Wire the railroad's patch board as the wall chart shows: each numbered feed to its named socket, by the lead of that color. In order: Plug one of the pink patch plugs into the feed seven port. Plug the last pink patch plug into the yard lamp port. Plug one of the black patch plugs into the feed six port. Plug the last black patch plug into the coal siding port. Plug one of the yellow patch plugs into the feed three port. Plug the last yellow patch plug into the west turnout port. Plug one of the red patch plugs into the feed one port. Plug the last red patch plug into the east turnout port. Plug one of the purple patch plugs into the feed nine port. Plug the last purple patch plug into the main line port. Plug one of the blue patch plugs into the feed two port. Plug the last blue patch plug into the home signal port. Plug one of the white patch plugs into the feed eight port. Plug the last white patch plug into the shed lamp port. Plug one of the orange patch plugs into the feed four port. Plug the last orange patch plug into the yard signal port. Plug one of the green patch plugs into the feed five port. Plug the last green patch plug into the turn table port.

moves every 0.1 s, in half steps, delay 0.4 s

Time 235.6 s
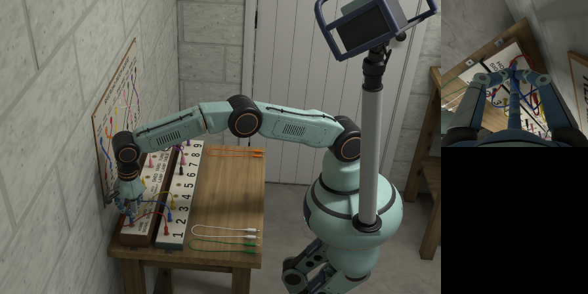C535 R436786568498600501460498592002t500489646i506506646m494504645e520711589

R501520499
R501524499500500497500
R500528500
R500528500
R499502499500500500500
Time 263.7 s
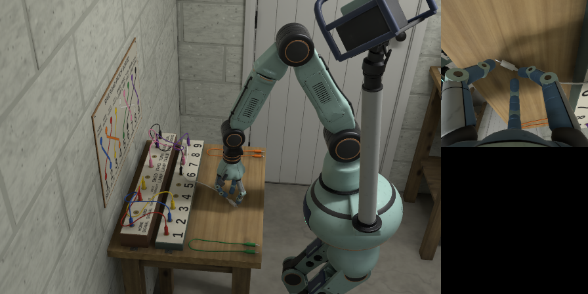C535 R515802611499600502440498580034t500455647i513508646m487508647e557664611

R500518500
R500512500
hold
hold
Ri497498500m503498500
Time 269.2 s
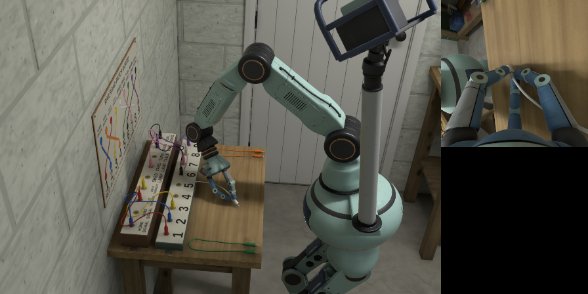C535 R515804611543571444457570556006t500482649i506504646m495504646e533688630

R500488500
hold
hold
R500494500t500506498i499500500m501498499
R500488500t500511495i493496496m508494495
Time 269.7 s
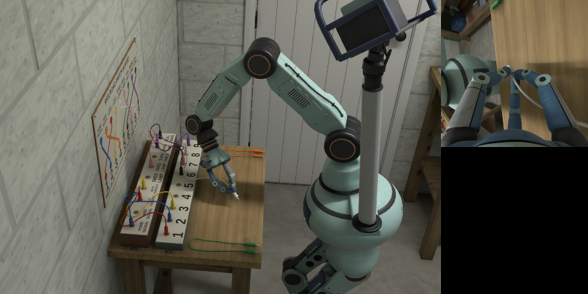C535 R515797611543571444457571556005t500485648i506504646m494505646e537684629

R500486500t500515492i487493492m514490491
R500488500t500517491i485491490m516488489
R500492500
Rt500514493i489493493m512490492
Rt500512494i491494494m509491493
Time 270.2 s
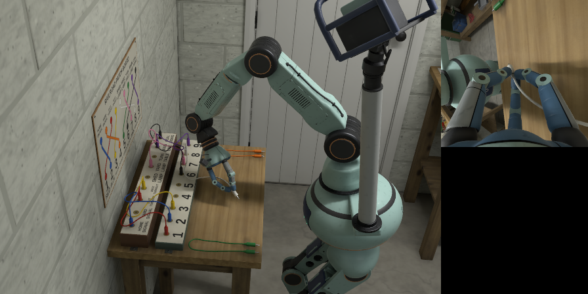C535 R515795611543571444457571556004t500486648i506504645m494506646e537683629

hold
R500498500
R500490500
R497476500
R489452500504498501500
R475430500510496504500
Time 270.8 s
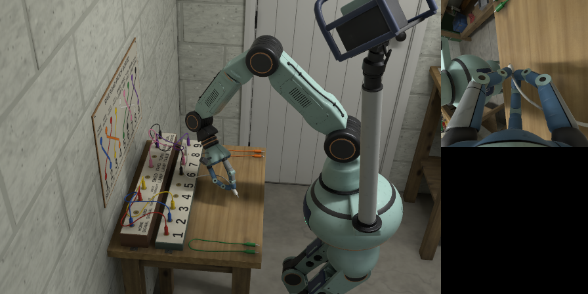C535 R515794611543571444457571556003t500486648i506504645m495506646e538682628

R448418499524496510500
R418418501537494516500
R395436502543498522500
R381458505543502525500t500513494m510490493
R379474510541508526500t500514493i489493493m512489492
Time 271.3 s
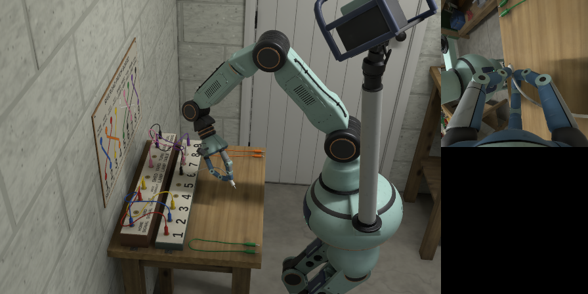C535 R511782611543575449454566559003t500486648i506504645m495507646e543676626

R376484516540512528500t500516492i487492491m513489490
R379492522537516528500m514488490
R380498526533520529500
R383502532532522531500
R389504534529524531500
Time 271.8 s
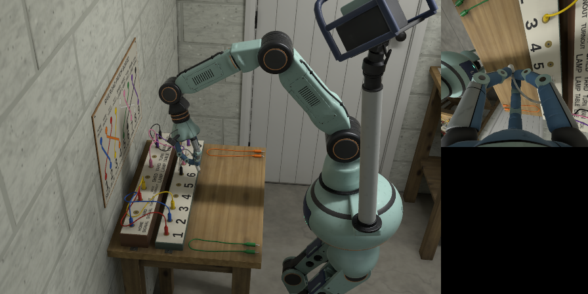C535 R481769614524595483446528579003t500486648i506504645m496506646e545673617

R406514528524520526500
R427526524519516521500
R456542513512510514500
R480554506
R496556504500502503500t500514493i489493493m511490492
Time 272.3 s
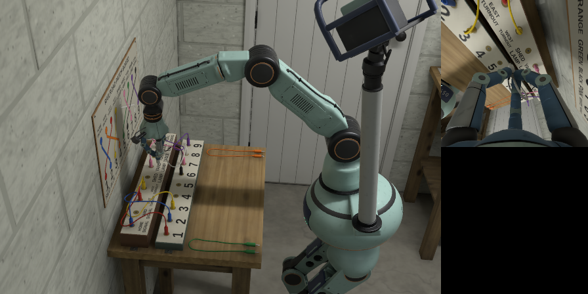C535 R450768623499600509461491591003t500486648i506504645m496506646e535683614

R503552506t500512494i491495495m509491494
R506540508
R504524507
R503510506i491494494m509491493
hold
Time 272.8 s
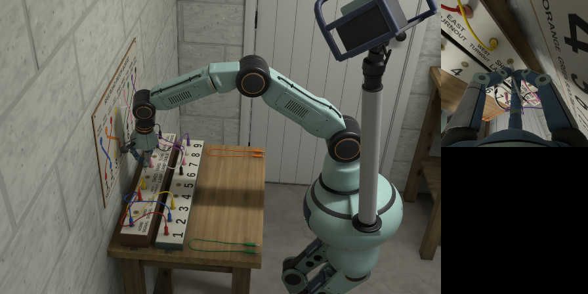C535 R441780626492598516468482593003t500486648i506504645m496506646e528691613

R500500500
hold
hold
hold
R501502504504500499500
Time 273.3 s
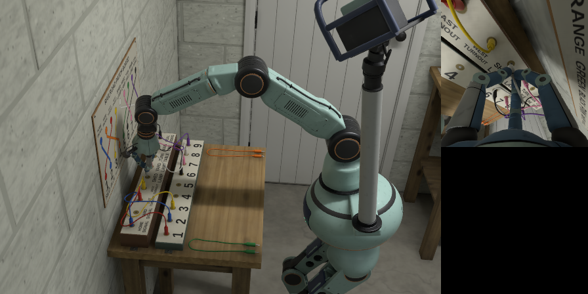C535 R442785627492598516468482593003t500486648i506504645m496506646e528692613

R500504508507500498500
R500508506
R501508504
R503508506
R503508506
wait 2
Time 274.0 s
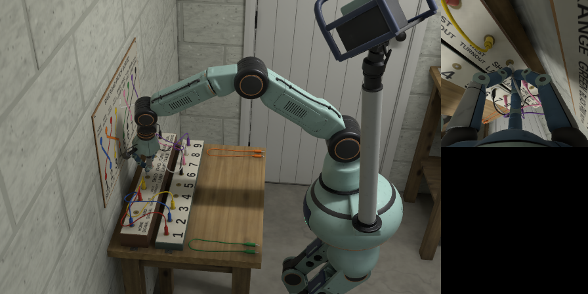C535 R442785628493598519468479592003t500486648i506504645m496506646e527692613

R500502500
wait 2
R500506500t500514493i490493493m511490492
R499510499t500515492i488492492m512489491
R499514499t500517492i487492491m514488490
R499516499
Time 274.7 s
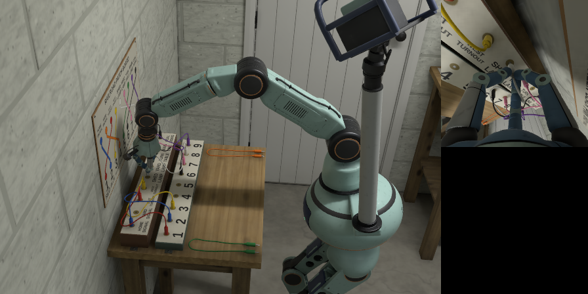C535 R443787629493598519468479592003t500486648i506504645m495506646e527693613

R500514500t500516492
R500518500
R500522500
R500524500
R501522501
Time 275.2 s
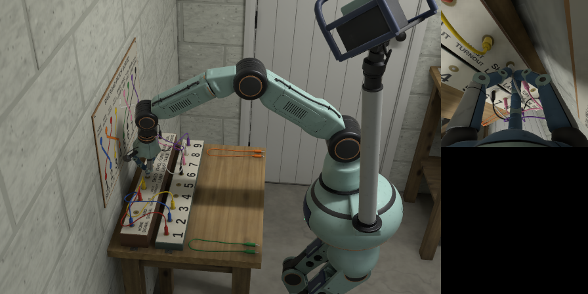C535 R442788629492598519468479592003t500487648i505504645m496507646e527693613

R501526501
R497502500500500500500
R499502501
hold
hold
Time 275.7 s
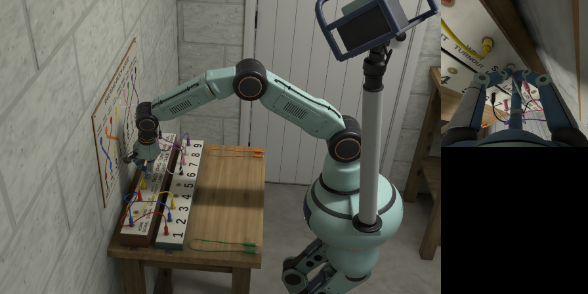C535 R442790628492598520468479592003t500487647i505505645m497507645e526694613

hold
hold
R501500501500502497500
R501498501
R500498503500500500500
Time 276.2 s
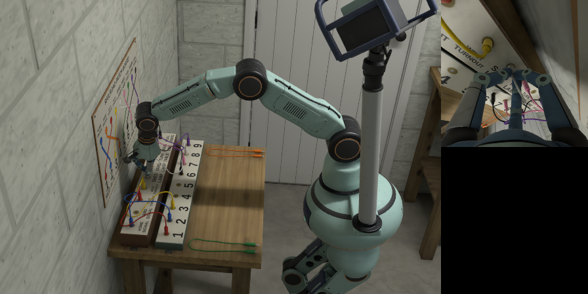C535 R442790628492598520468479592003t500487647i506504645m497507646e526694613

hold
Rt500515492i488493492m511488491
Rt500516492i486492491m513488490
Rt500499498i503501500m497502500
Rt500496499i504502500
Rt500496499m496502500
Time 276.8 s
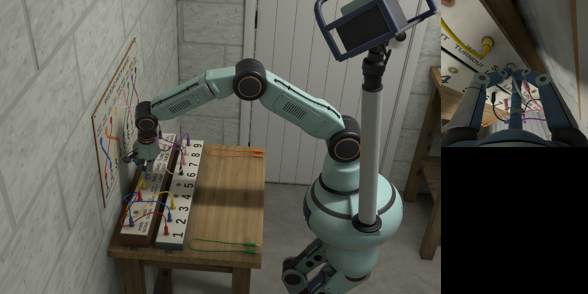C535 R442789629493598519468479592003t500486648i506504645m497507646e526694613

Rt500495499i504502500m496502500
Rt500495499i504502500m496502500
Rt500494499i503502501m495501501
Rt500493500m495499501
Rt500491501
Rt500491501i501500501m498498500
Rt500491501m499499500
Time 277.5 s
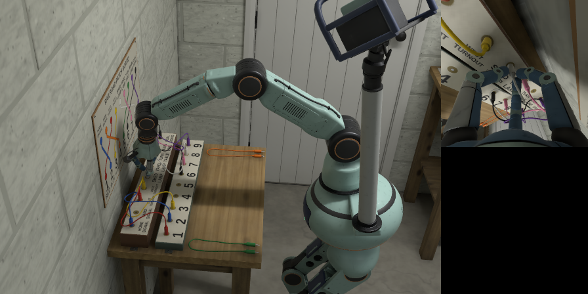C535 R442789629493598520468479592013t500480646i510506645m493509645e526694613

Rt500491500
Rt500491500
Rt500491499
R500498500
R500490500t500496500
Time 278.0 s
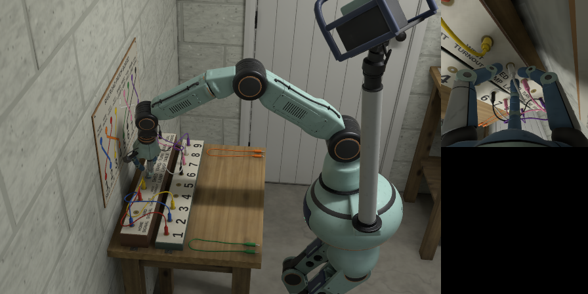C535 R442789629492598520468479592026t500467647i513507646m487508646e526694613

R500478500
R500456500
R500434500501500499500
R499416499
R503412500
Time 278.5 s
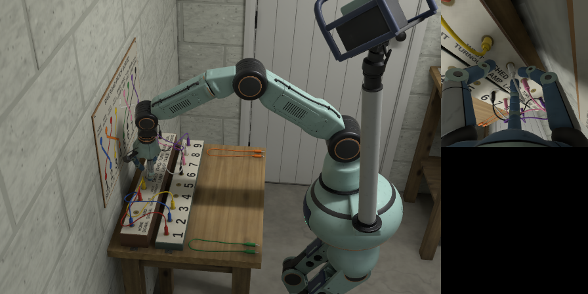C535 R442789629493598520468479592034t500456646i513507646m487508646e527693613

R513424507500494497500
R529446517497488494500
R553478529494478489500
R578504540494468483500
R597520549494462483500
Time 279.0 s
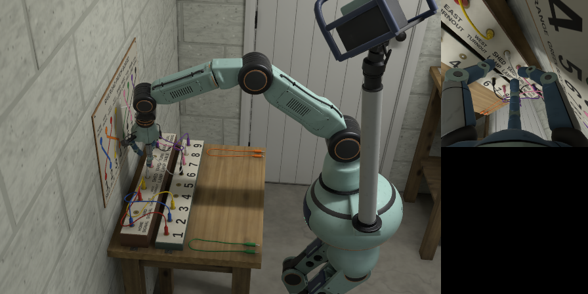C535 R443770629493598520468479592035t500455647i513507646m487508646e531688613

R604526553491462483500
R608528555490462485500
R608528558490462487500
R610528556489464492500
R610528556489464492500
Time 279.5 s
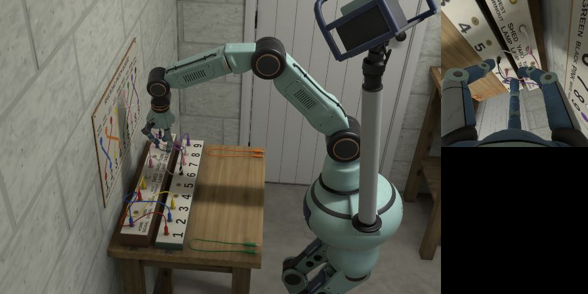C535 R459766637499599515445487583035t500455647i513507646m487508646e542676617

R608528555491464494500
R607528556491466497500
R608528555492466500500
R607528553493466502500
R608528555496468501500
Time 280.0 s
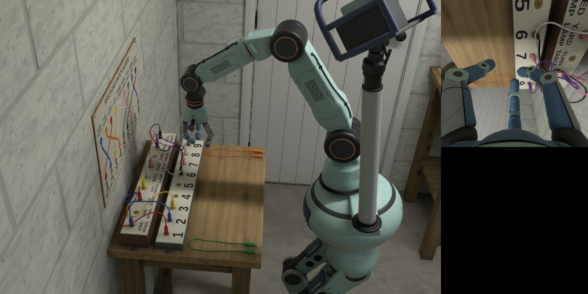C535 R489773651505600505420501559035t500455647i513507646m487508646e556666624

R607530553497468503500
R601534551499468504500
R588540544501470504500
R564550531503478503500
R538556518501486501500
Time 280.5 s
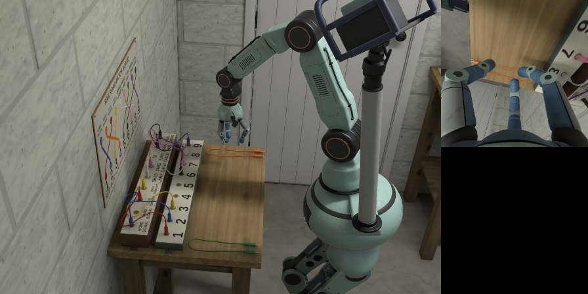C535 R519781666503600499405503531035t500455647i513507646m487508646e568660628

R517556511503492500500
R504550507
R499536504
R499522504
R499510504501502501500
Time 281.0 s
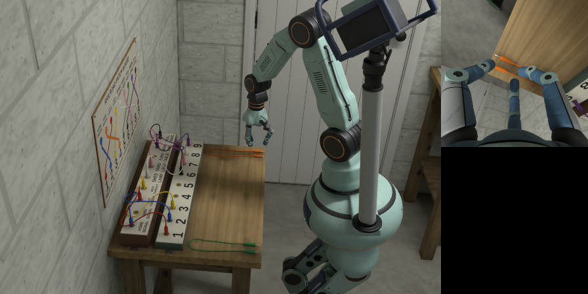C535 R539794675498600499400498509035t500455647i513507646m487508646e571661635

hold
R500500500500500500500
hold
hold
R500510500
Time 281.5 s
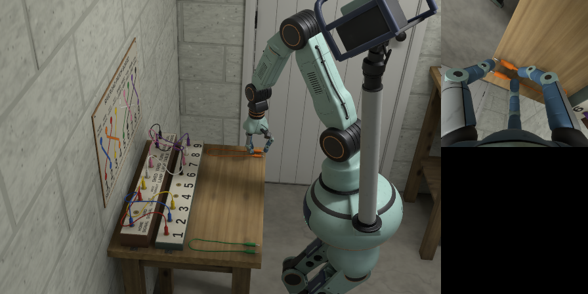C535 R540802677498600500400498508035t500455647i513507646m487508646e566665640

R500520500
R500524500
R500522500
R500518500
R500512500
R500506500t500501500
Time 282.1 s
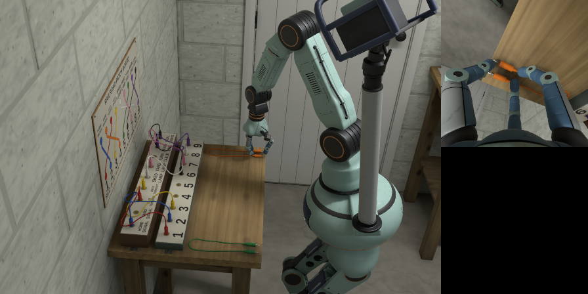C535 R540805677498600500400498508035t500455647i513507646m487508646e565666642

hold
Rt500502500
hold
hold
Rt500502500i497499500m503498500
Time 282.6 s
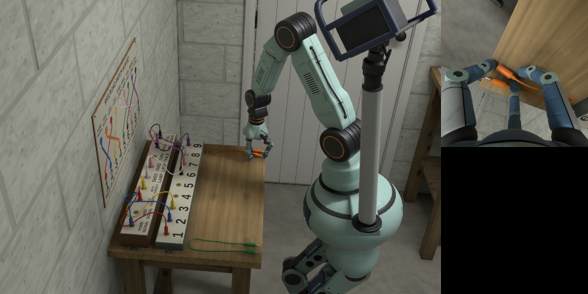C535 R540808677499600500400499508035t500455647i513507646m487508646e563668644

Rt500501499
Rt500500499i497499500
Rt500498500i497498500m503498500
Rt500497501i497498500m503498500
Ri496498499m504498499
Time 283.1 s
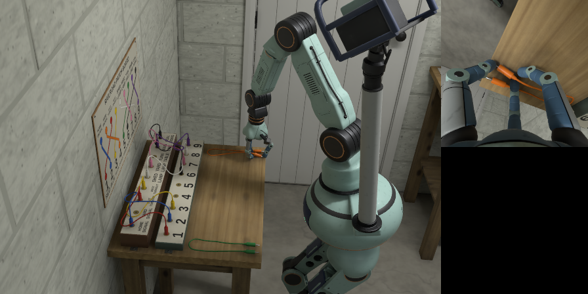C535 R540808677499600500400499508032t500456647i512507646m488507646e563668644

Ri496498499m504498499
Ri497498499
Rt500502500i496498499m503498499
Rt500503500i498499499m502499499
Rt500504499m501499499
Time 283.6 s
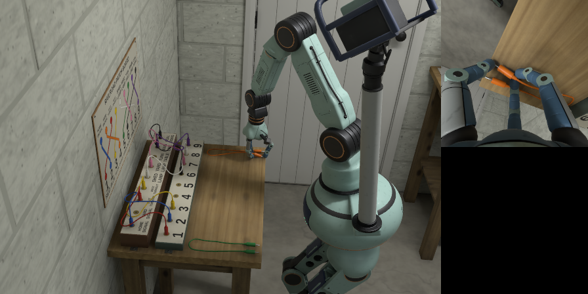C535 R540808677498600500400498508027t500454647i508505646m492504646e562668644

Rt500504499
Rm501500500
R499502499500500497500
R497502497498500482500t500499500
R496500499497500466500t500498501
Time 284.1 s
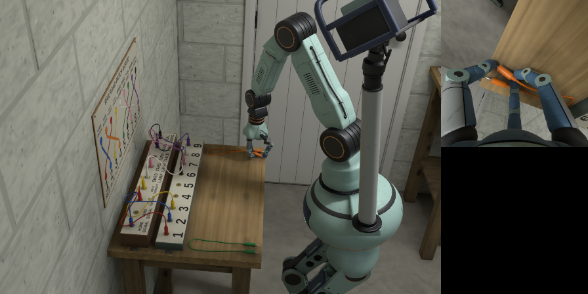C535 R540808677498600500400498508022t500456646i506503646m494503646e563668644

R496500501498500459500t500497501
R499500501499500458500
R499498501498500456500
R497500500496500458500
R497502500496500458500
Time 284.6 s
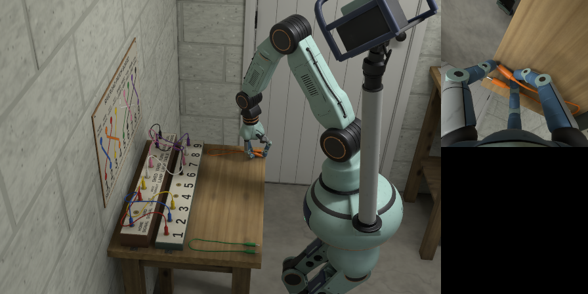C535 R540808677515599498401515508022t500456646i506503645m494503646e559671644

R497502500496500458500
R497500500498500456500
R497502500498500462500
R499502499498500476500
hold
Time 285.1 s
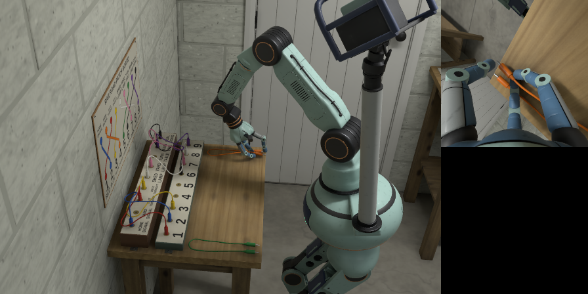C535 R540808677549587496413549507023t500455647i506503645m494503646e546682647

hold
hold
hold
hold
Rt500506501
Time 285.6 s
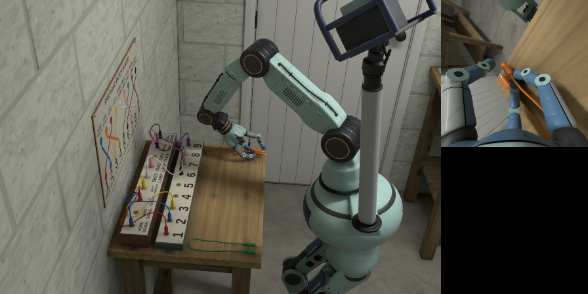C535 R540807677570571494429571506023t500455647i506503645m494503646e537693649

Rt500503502
Rt500503502
Rt500503502
hold
Rt500504501
Rt500505501
Rt500505501
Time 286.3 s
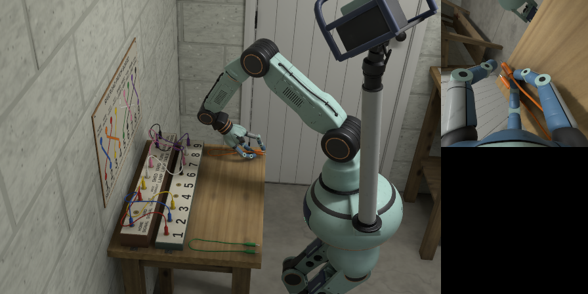C535 R540807677570571494429571506021t500458649i506503645m494503646e537693649

Rt500506500
Rt500507499
Rt500508499
Rt500507499
Rt500507499
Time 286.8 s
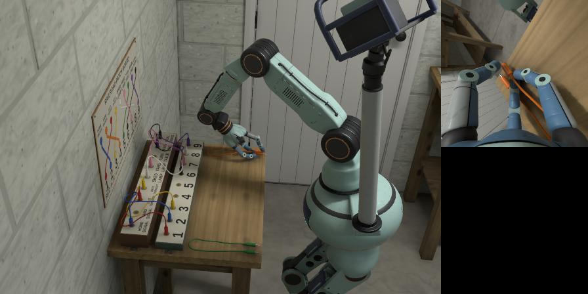C535 R540807677570571494429570506016t500465651i506503645m494503646e537693649

Rt500507499
Rt500507499
Rt500506500
Rt500506500m500499499
R500496500t500507499i500498500m499498499
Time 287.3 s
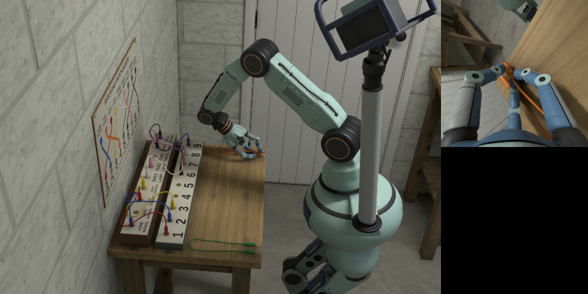C535 R540807677570571494429570506009t500475649i506503645m494503646e537693649

R500490500t500510497i500497500m499497499
R500480500t500512494i499495499m500496498
R500472500t500512495i499494499m501495498
R500468500t500512494i497493497m503494497
R500468500
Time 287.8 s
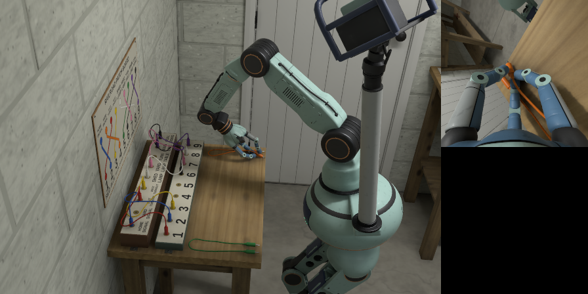C535 R540807677570571494429571506007t500481650i506505646m494505646e537693649

R500472500t500505499i497500498m504501500
R500478500t500506499m506503500
R500488500i496500498m506503500
R500496500t500507497i494497497m506500498
Ri494495497m506497497
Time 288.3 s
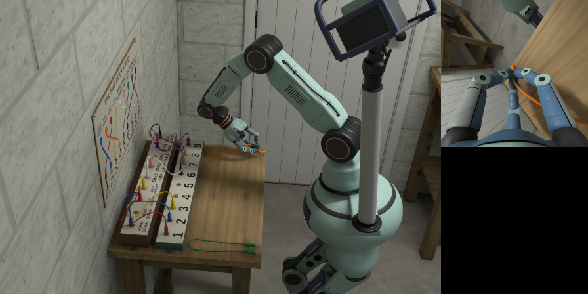C535 R540800677570571495429570506003t500488647i507503647m492502645e540688647

Rt500505496i495494496m503495497
R500498500
R500490500
R500476497501500499500
R495454482506502500500
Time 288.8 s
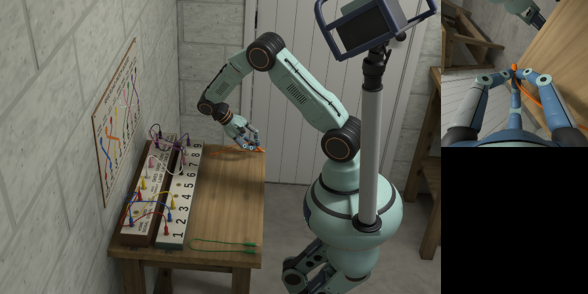C535 R540797677570571494429570506003t500491647i508506647m495507647e541687646

R488436458511506503500
R479436418521508507500
R468448389528510511500
R460466372531514516500
R451480366531516522500
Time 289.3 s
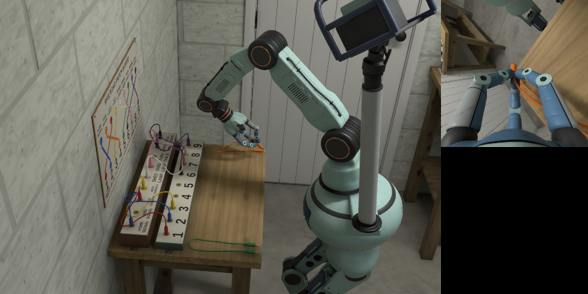C535 R540791675570571495429570507002t500489647i508505646m494505646e543683644

R441488374530520529500
R433492385527524532500
R421494398523532536500
R408496408520540539500
R397496422516548541500
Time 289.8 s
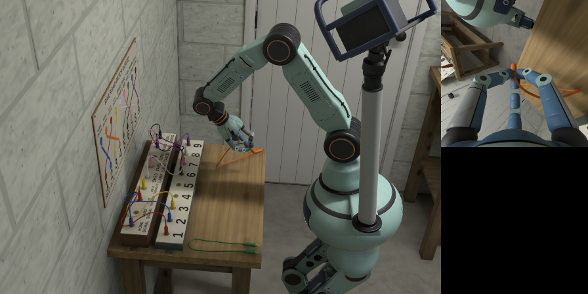C535 R530780647561579509423556532002t500489647i508505646m494505646e551670623

R386498431512554542500
R376500444508560541500
R369502454505564538500
R368506464501564537500
R384510474499560533500
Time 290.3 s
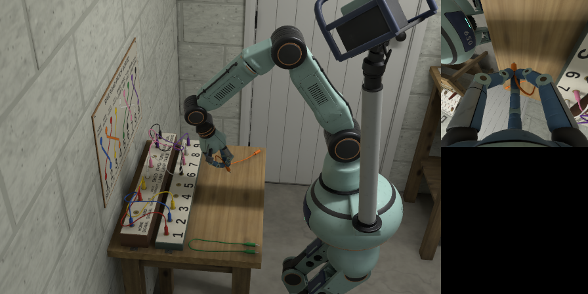C535 R507778621536592513427519566002t500489647i508505646m494505646e553667612

R415520482498546525500
R449530490497528517500
R477540498
R496544504500504503500
R503534506
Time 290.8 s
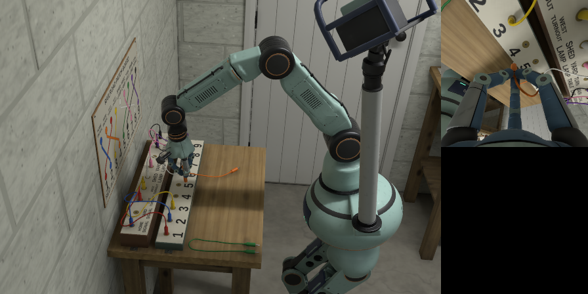C535 R474779609510599506471497596002t500489647i508505646m494505646e543675609

R506522506500502500500
hold
hold
R499500501
hold
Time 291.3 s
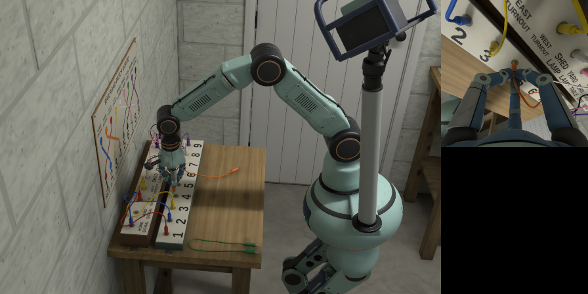C535 R467788608503600504484497599002t500489647i508505646m494505646e538679609

hold
hold
hold
hold
R501504504
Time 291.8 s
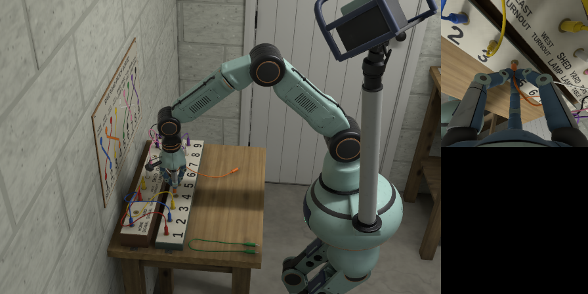C535 R468789609504600504485497599002t500489647i508505646m494505646e538680609

R503508506
R503510506
R504508504
R504508504
R503508503
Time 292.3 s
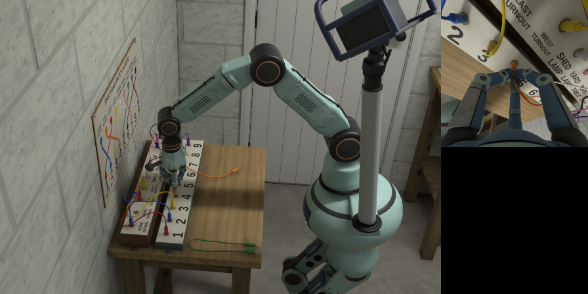C535 R468790609504600504485497599002t500489647i508505646m494505646e538680609

R501506501
hold
Rt500501500i496496498m501497498
Rt500502500m501495498
Rt500502499i498498499m502498499
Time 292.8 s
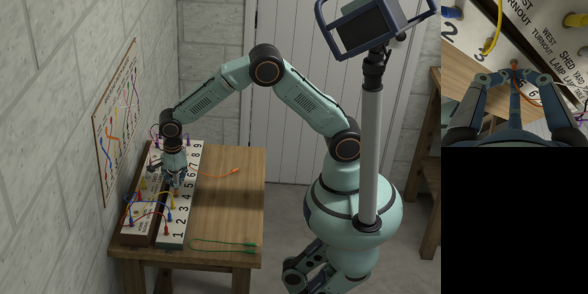C535 R469792610504600504485497599002t500489647i508505646m494505646e537680610

R500506500t500508496i492495495m509495495
R499510499t500513493i486492491m515492491
R499512499t500514492i484490489m516490489
R499514499
R500514500
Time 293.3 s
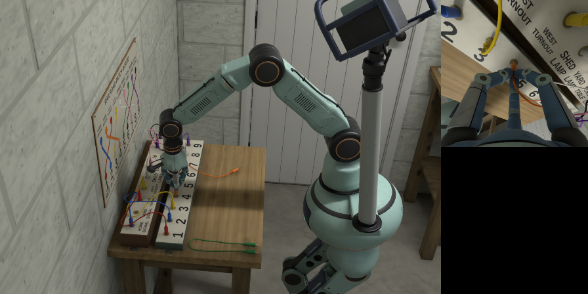C535 R469792611504600504485497599003t500488647i507504646m493504646e537680610

R501516499
R501518499
R500520500
R501520501
R503524500
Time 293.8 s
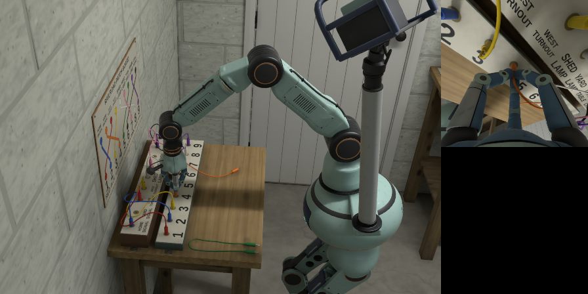C535 R468794610503600504485497599001t500490646i506505646m495504646e536681610

R497502500500500500500
R500500500
hold
hold
hold
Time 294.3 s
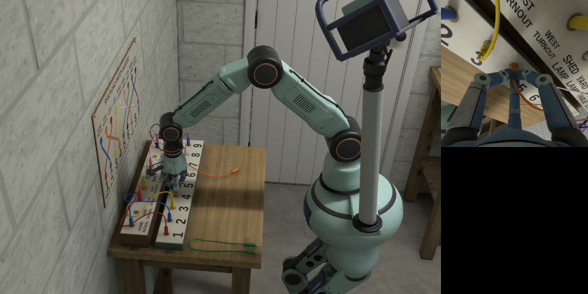C535 R468795610503600504485496599000t500490646i506505645m495504645e536682610

hold
R501502499500500497500
R501500499
R500498500
hold
hold
